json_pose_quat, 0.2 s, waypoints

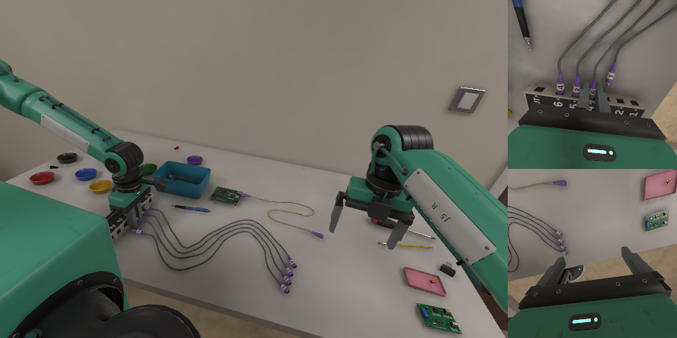R 461 -469 988, 0 0 -100, 0 -100 0, 110. L 444 123 818, 0 0 -100, -100 -8 0, 12. Base. Camera 15 -333 1346, 84 22 -50, 31 -95 10
{"right": {"position": [0.461, -0.469, 0.988], "rotation": [0.000, -1.000, 0.000, 0.001], "gripper": 0.110}, "left": {"position": [0.444, 0.123, 0.818], "rotation": [0.002, -0.735, 0.678, 0.000], "gripper": 0.012}, "base": [0.000, 0.000, 0.000]}

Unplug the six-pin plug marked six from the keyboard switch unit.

{"right": {"position": [0.461, -0.470, 0.988], "rotation": [0.000, -1.000, 0.000, 0.000]}, "left": {"position": [0.444, 0.107, 0.819], "rotation": [0.000, -0.735, 0.678, -0.007], "gripper": 0.000}}
